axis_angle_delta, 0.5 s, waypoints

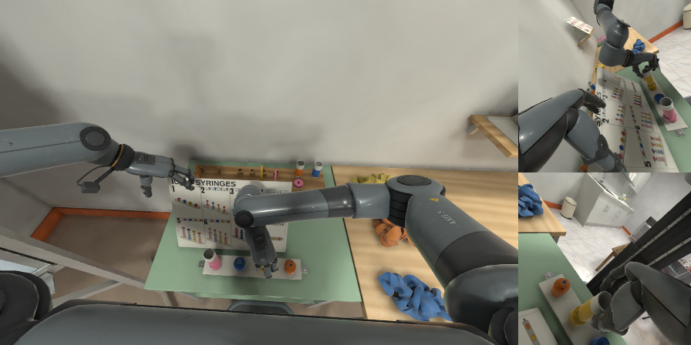R 287 -8 145, -1 1 -100, -94 -35 0, 44, tips 17 16 123, 26 77 125, 6 76 124, -13 40 66. L 420 280 315, 0 0 -100, -34 94 0, 96, tips 17 12 122, 29 -106 123, 6 -107 125, -13 -40 66. Base. Camera 126 4 786, 61 3 -79, 5 -100 0

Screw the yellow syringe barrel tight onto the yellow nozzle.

right position: 0.1 -0.1 0.0; rotation: -0.01 0.00 1.00 38.9; gripper: 3.2; thumb: 0.0 0.6 0.0; index: 0.0 -0.8 0.0; middle: 0.0 -0.6 0.0; ring: 0.0 0.0 0.0
left position: 0.0 0.0 0.0; rotation: 0.00 0.07 -1.00 0.3; thumb: 0.0 0.0 0.0; index: 0.0 0.0 0.0; middle: 0.0 0.0 0.0; ring: 0.0 0.0 0.0
base: 0.0 0.0 0.0
